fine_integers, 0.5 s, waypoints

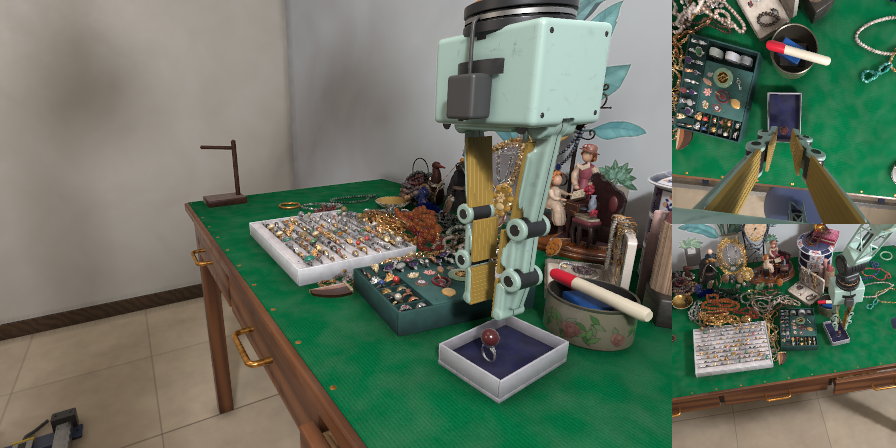R 752 160 101, 0 0 -100, -5 -100 0, 27. Camera 429 -107 286, 45 85 -28, 88 -47 -2
75158,15988,10088,31395,-708,21,2683

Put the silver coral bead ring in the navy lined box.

77701,28324,11100,29842,-9902,33,1290
